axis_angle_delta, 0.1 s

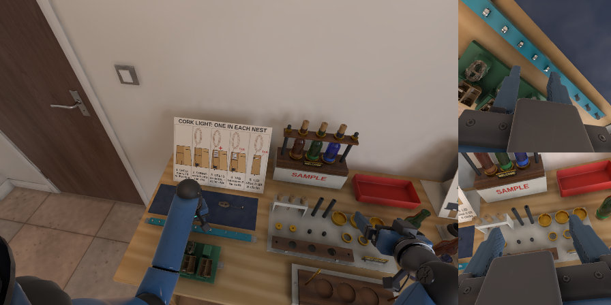R 453 -328 303, 82 0 -57, 0 -100 0, 94. L 461 204 64, -1 0 -100, 56 -83 -1, 40. Base. Camera 109 14 866, 67 12 -73, 18 -98 0

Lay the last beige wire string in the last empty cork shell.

right position: -0.1 0.0 0.0
left position: 3.8 -3.1 0.1; rotation: -0.03 0.00 1.00 17.5
base: 0.0 0.0 0.0
